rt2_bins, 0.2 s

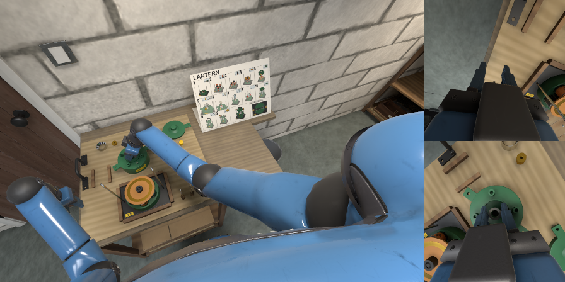R 620 163 90, 21 46 -86, 91 -42 0, 31. L 460 393 92, 8 4 -100, 17 -99 -2, 38. Base. Camera 97 -26 815, 52 -20 -83, -36 -93 0

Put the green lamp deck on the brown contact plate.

0 128 128 128 128 128 128 204 128 128 128 128 128 128 152 128 128 128
